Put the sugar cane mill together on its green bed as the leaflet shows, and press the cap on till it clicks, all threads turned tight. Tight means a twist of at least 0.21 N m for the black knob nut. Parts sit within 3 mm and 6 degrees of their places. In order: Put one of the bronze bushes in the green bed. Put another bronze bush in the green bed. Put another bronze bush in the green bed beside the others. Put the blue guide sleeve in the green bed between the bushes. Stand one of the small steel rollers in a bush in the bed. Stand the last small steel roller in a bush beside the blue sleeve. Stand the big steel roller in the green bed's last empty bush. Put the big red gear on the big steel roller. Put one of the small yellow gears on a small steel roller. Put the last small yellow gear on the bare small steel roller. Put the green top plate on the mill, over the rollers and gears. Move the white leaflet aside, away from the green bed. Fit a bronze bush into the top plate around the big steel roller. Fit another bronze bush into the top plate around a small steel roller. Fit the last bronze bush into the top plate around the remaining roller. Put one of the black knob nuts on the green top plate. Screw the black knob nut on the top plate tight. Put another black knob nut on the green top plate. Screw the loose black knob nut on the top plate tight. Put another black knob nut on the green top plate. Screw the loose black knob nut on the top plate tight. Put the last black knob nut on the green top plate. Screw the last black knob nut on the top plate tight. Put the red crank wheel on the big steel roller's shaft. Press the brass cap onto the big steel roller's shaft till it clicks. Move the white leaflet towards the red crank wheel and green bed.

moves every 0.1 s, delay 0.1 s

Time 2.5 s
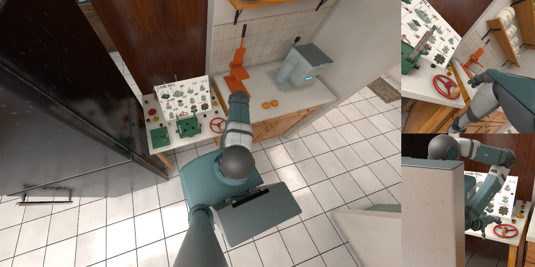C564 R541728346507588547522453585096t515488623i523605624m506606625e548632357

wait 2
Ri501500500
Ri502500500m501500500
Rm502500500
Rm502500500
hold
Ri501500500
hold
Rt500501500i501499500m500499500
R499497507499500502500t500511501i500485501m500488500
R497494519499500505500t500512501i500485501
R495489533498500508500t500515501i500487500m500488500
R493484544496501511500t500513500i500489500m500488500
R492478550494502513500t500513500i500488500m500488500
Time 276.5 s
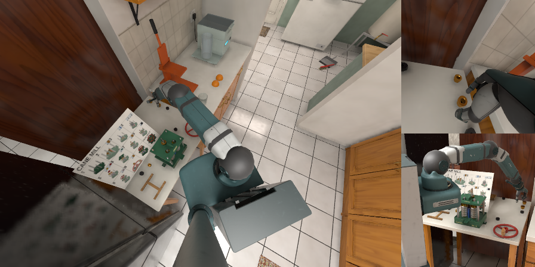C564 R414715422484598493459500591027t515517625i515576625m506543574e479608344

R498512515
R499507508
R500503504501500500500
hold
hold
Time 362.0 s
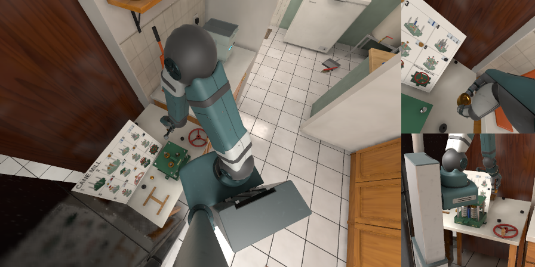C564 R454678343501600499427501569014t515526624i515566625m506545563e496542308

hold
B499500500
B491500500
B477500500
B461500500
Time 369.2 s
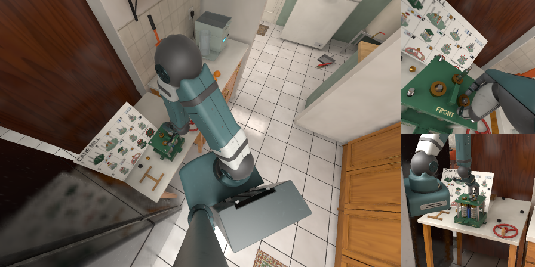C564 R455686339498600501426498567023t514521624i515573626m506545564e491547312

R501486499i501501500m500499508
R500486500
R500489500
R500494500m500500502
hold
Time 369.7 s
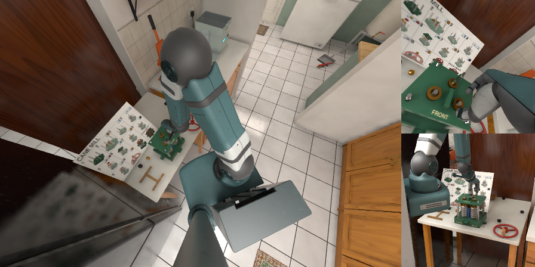C564 R455680339498600501426498567025t515519624i515575626m506544573e495542308

hold
R500500500
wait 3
R498499513500501499500
R495498527501502498500
R492502541501504498500
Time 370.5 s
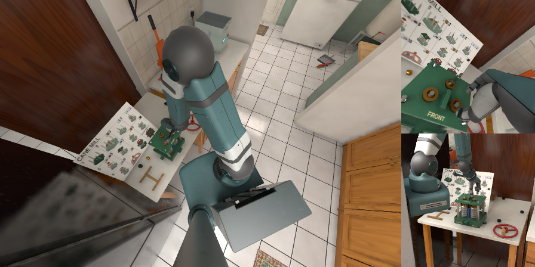C564 R454679344500600502426499568025t515519624i516575626m506543574e496543310

R490508550500507499500
R489514555500508500500
R488518555500507501500
R487522553501506501500
R486524551501506501500
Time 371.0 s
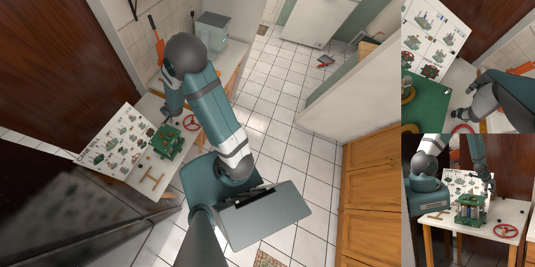C564 R448686367500600501434499575025t515519624i516575626m506543574e493551320

R485526550500505501500
R485527550500504501500
R484527549501503501500
R484527549501503501500
R484528549501503501500
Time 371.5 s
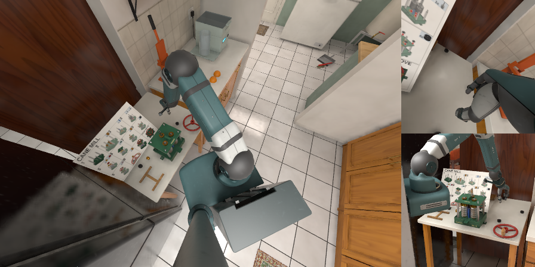C564 R440699393500600501440499580025t515519624i516575626m506543574e487569334

R484528549501503501500
R484528549501503501500
R485527548501503501500
R486525544
R487523541501502501500
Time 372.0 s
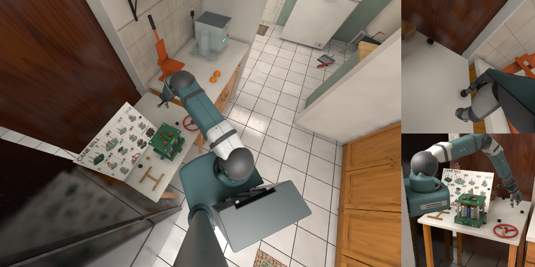C564 R432714417500600501444499583025t515519624i516575626m506543574e484594345

R489519534
R491515526501501501500
R494509516
R497505509
hold
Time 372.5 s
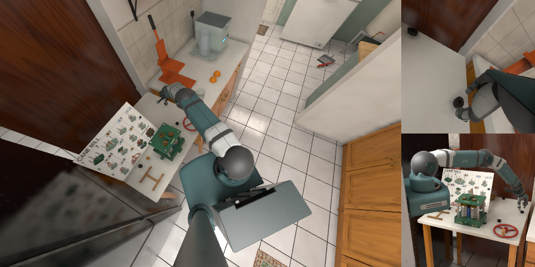C564 R427721431499600501446499584025t515519624i516575626m506543574e485617348

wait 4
R500500500500500500500
hold
hold
R500507500
R500514500
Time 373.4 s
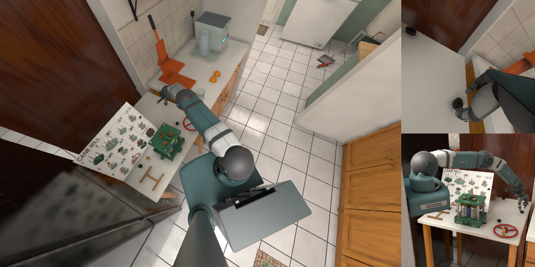C564 R427722432499600502446498584025t515519624i516575626m506543574e485619348

R500516500
R500514500
R500510500
R500506500
R500503501
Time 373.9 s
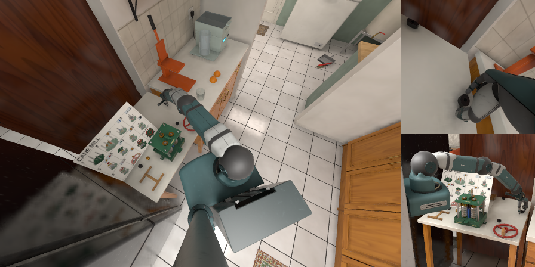C564 R427728432499600502446498584025t515519624i516575626m506543574e486627347

hold
hold
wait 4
Rt500505500i499494500
hold
Rt500505500i500494500
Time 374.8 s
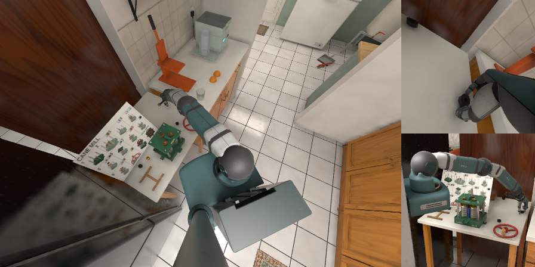C564 R427729432499600502446498584022t515521624i515572626m506543574e486629347

Rt500505500i500493500
Rt500504500i500493500
Rt500504500i500493500
Rt500502500
Rt500505499i501494498m500500499
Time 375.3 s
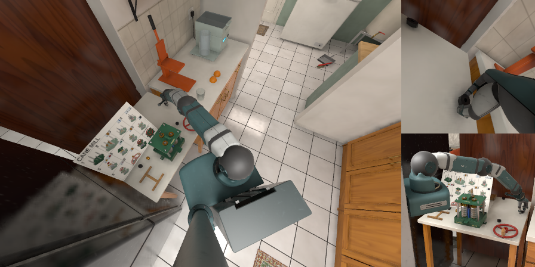C564 R427729432499600502446498584013t515526625i515564626m506543574e486629347

Rt501509498i502490497m500500497
Rt501513497i502488496
Rm500500497
Rt501514496i502487496m500500497
Rm500500497
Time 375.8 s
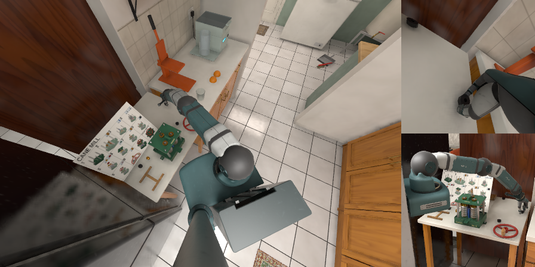C564 R427729432499600502446498584011t515526625i515563626m506544571e486629347

Rt501513497m500500497
hold
Rm500500497
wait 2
R500491499m500500497
R501482496
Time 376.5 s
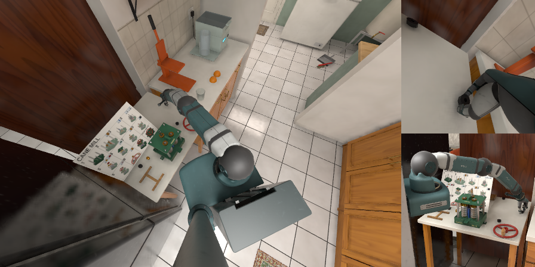C564 R427729432499600502446498584011t515527624i516563626m507544566e486627347

R503473486
R506472473500499500500m500501499
R508471462500498500500
R509473455499498500500
R510475452499498500500
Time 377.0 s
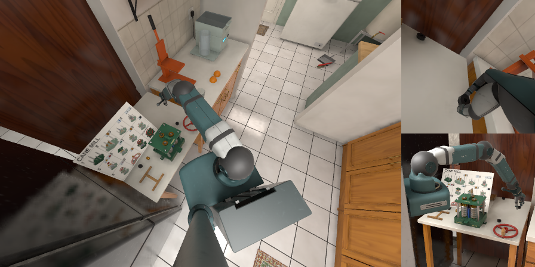C564 R429717422498600502445497583012t515527624i516563626m507544563e484604347

R510475452499497500500
R509473453499497500500
R509472454499497500500
R509472454499496499500
R508471454499496499500
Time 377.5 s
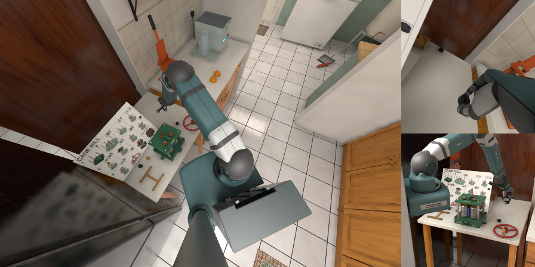C564 R434703398497600502441497581012t515527624i516563626m507545563e484578338

R508471454499495499500
R507471454499495499500
R507470454499495499500
R506470455499495499500
R506472458500494499500
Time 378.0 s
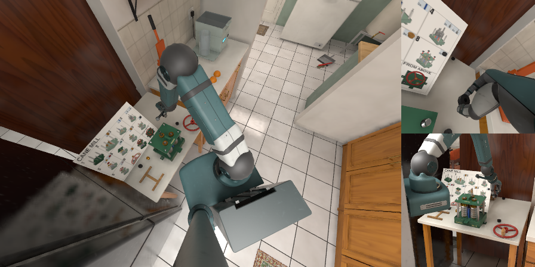C564 R439687373498600502434497575012t515527624i516563626m507545563e489555322

R505476461500494499500
R504487469500496500500
R502497478499497500500
R500504488
R499506495
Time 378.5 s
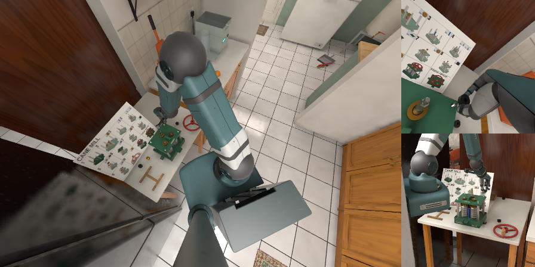C564 R441679358498600502429497570012t515527624i516563626m507545563e492547314

hold
hold
R500500500
hold
hold
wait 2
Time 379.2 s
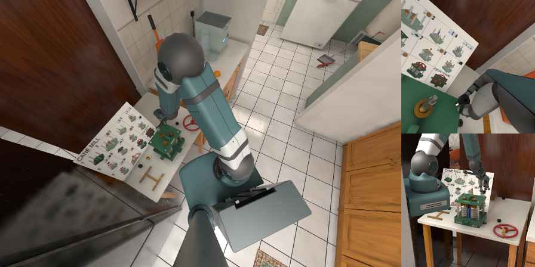C564 R441681357498600501428498570012t515527624i516563626m507545563e491548314

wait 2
R500502501
R500505501t502513497i501488497
R500507501
R500508501
R500508501
R500507500
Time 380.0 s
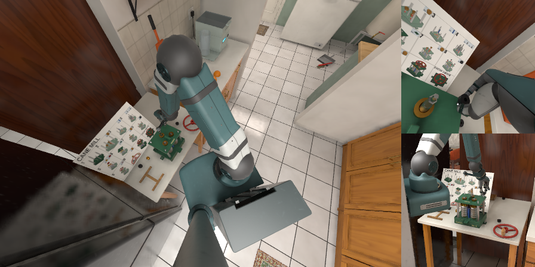C564 R441684357498600501428498570011t516527624i515563626m507545563e489550316

R500506500
R500504500
R500502500
hold
hold
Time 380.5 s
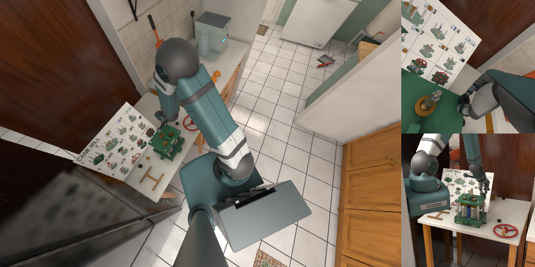C564 R441686357498600501428498570011t516527624i515563626m507545563e488552317

hold
Rt501511497i502489497m500500501
Rt500500499i500500499m500500502
Rt500495500i500505500m500500503
Rt496496500i504504500
Rt490499500i510501500m500500502
Rt485504500i514496500m500500502
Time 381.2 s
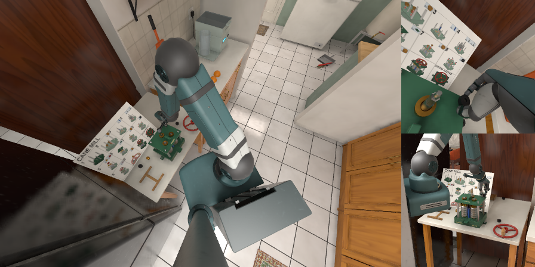C564 R441686357498600501428498570017t514523624i517567626m507545566e488552317

Rt486507500i513493500
Rt493509500i506492500m500500502
Rt502511500i498490499
Rt509513499i493487497
Rt512509500m500500501
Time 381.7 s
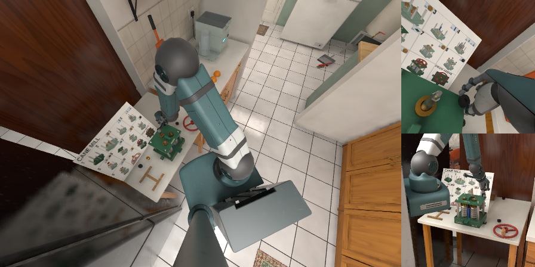C564 R441686357498600501428498570003t501533625i529557626m507544568e488552317

Rt511508499i495491497
Rt511507499i494491497
Rt512508498i494491496
Rt512509498i493491496
Rt513510497m500500501
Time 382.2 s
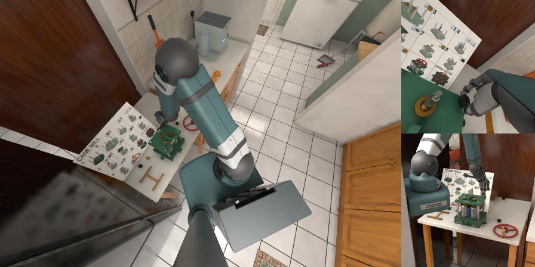C564 R441686357498600501428498570006t505530625i525559626m507544569e488552317

Ri494490496
Rt512512496i495489496
hold
Rt505500500i496501500
Rt503498500i498503500
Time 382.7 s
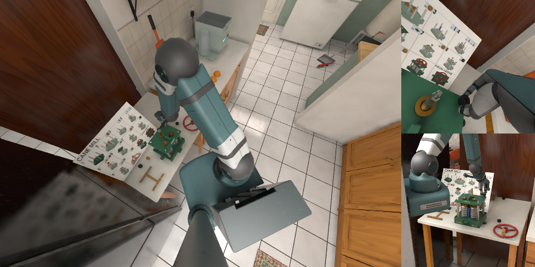C564 R441686357498600501428498570011t514527625i516563626m507544570e488552317

Rt502496500i499505500
Rt500497499i502504499
Rt493499500i507502500
Rt487503500i513497500
Rt485506500i514494500
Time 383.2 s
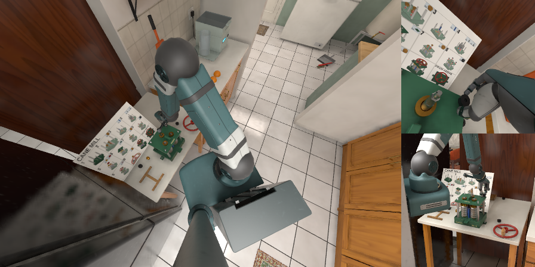C564 R441686357498600501428498570017t509524625i522567626m507545570e488552317

Rt490508500i509492500
Rt498510500i501491499
Rt507513499i495488497
Rt510513498i493486496
Rt511508499i494490497
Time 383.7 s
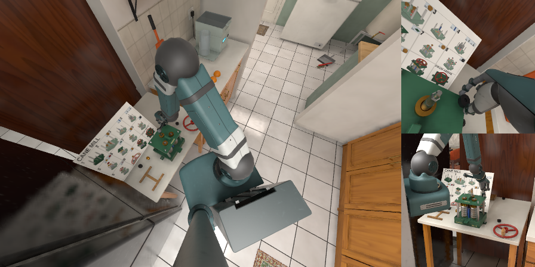C564 R441686357498600501428498570003t501533625i529557626m507545570e488552317

Rt511507499i494491497
Rt512508498i494491496
Rt512509498i494491496
Rt513510497i494491496
Rt513511497i494490496
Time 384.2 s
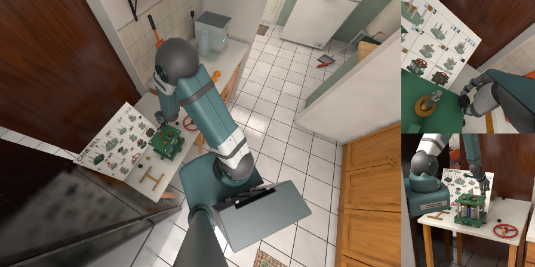C564 R441686357498600501428498570007t505530625i525560626m507545570e488552317

Ri494489496
Rt511513496
Rt510514496i497488496
Rt504499500i497502500
Rt503497500i498505500
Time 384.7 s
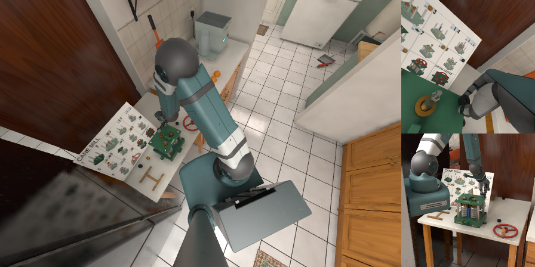C564 R441686357498600501428498570012t514526625i516563626m507545570e488552317

Rt501496500i500505500
Rt496498500i505503500
Rt489501500i511499500
Rt485505500i514495500
Rt487507500i512493500
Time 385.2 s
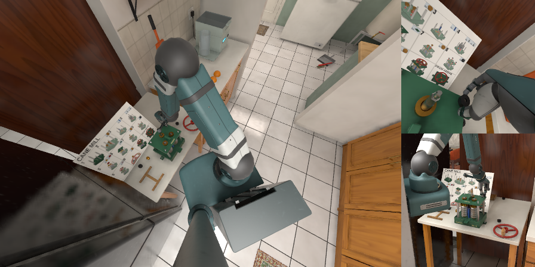C564 R441686357498600501428498570016t506524625i525566627m507545570e488552317

Rt495509499i505492499
Rt504512499i497489498
Rt510514498i493486496
Rt512509499i494490497
hold
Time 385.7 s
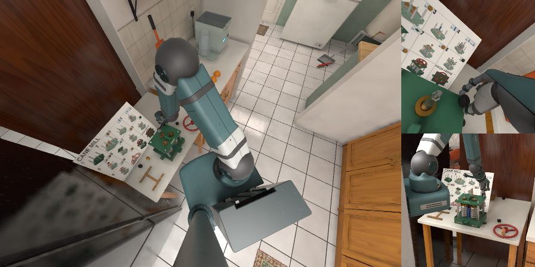C564 R441686357498600501428498570003t502533625i529558626m507545570e488552317

Rt511508499i494491497
Rt512509498i494491496
Rt512509498i493491496
Rt513510497i493490496
Rt513511497i494489496
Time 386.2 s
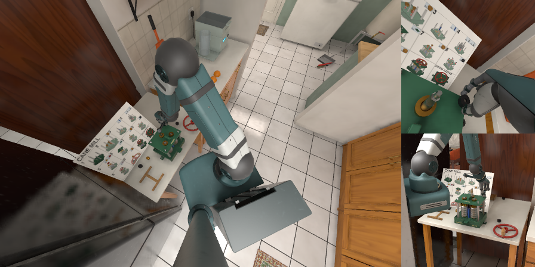C564 R441686357498600501428498570008t506529625i524561626m507545570e488552317

Rt512513496i495488496
Rt511514496
Rt506501500i497501500
Rt504498500i499503500
Rt502497500i499505500
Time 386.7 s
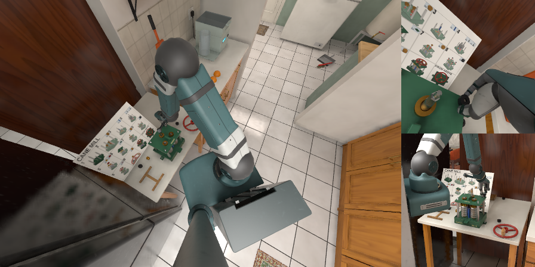C564 R441686357498600501428498570014t515525625i515565627m507545570e488552317

Rt498498499i502503499
Rt491500499i508501499
Rt486504500i513496500
Rt486507500i514493500
Rt492508500i508492500
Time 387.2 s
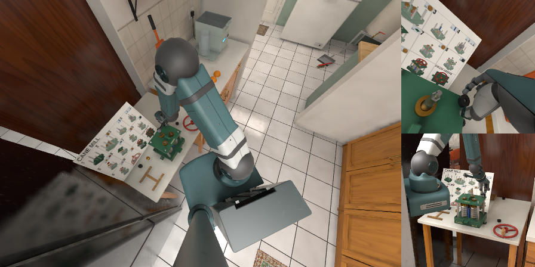C564 R441686357498600501428498570015t505525625i526566626m507545570e488552317

Rt501510500i500490499
Rt508513499i494487497
Rt510513498i493487496
Rt511509499i494490497
Rt511508499
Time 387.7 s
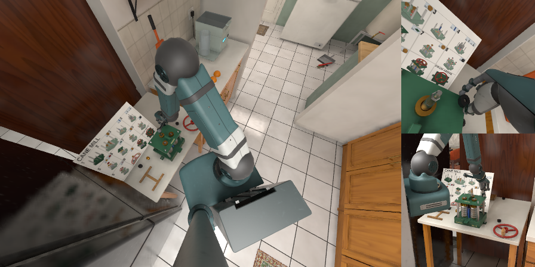C564 R441686357498600501428498570003t502533625i529558626m507545570e488552317

Rt512508498i494491496
Rt512509498i493490496
Rt513510497i492490495
Rt513511497
Rt513513496i494489495
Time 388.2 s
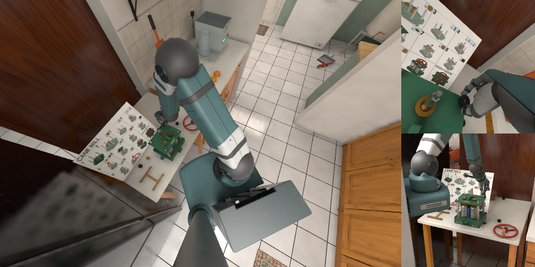C564 R441686357498600501428498570010t507528625i522561626m507545570e488552317

Rt512514496i496487496
hold
Rt504499500i498501500
R500500500t501496500i500504500
Rt499496500i501504500
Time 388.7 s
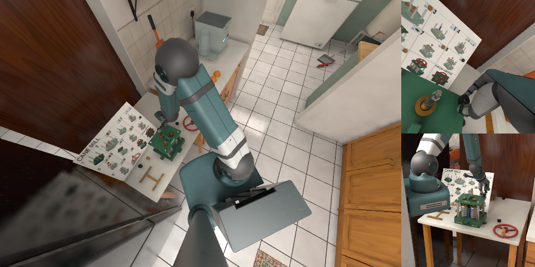C564 R441686357498600501428498570014t516526625i515565626m507545570e488552317

Rt494498500i506502500
Rt488502500i512498500
Rt485506500i515494500
Rt489508499i511493499
Rt497510499i503491499
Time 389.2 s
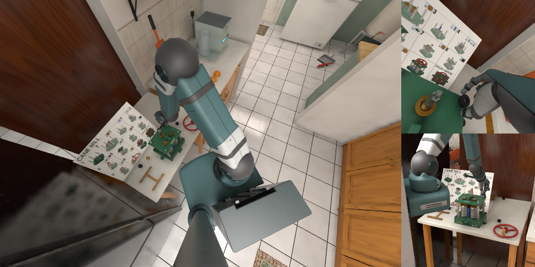C564 R441686357498600501428498570013t503526625i529564627m507545570e488552317

Rt505512499i495489498
Rt509513499i492487497
Rt511509500i494490497
Rt511508499
Rt512508498i495491496
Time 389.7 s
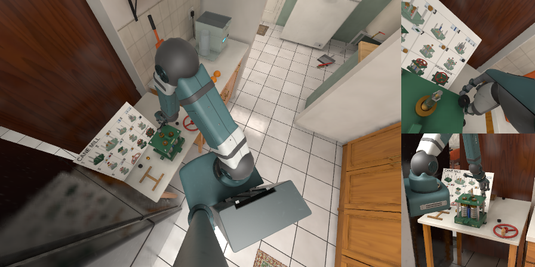C564 R441686357498600501428498570004t502532625i528558626m507545570e488552317

Rt512509498i494491496
Rt512510497i493491495
Rt512511497i493490496
Rt512512497i494489496
Rt511513496i495488496
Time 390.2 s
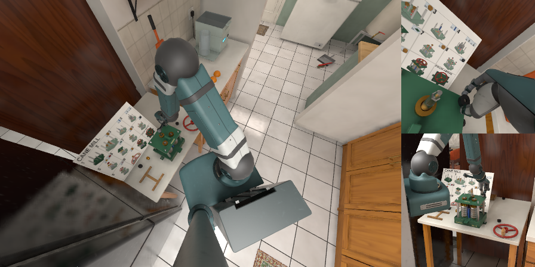C564 R441686357498600501428498570010t509528625i521562626m507545570e488552317

hold
Rt503499500i497501500
Rt502496500i499504500
Rt501496500i500505500
Rt497497500i504503500
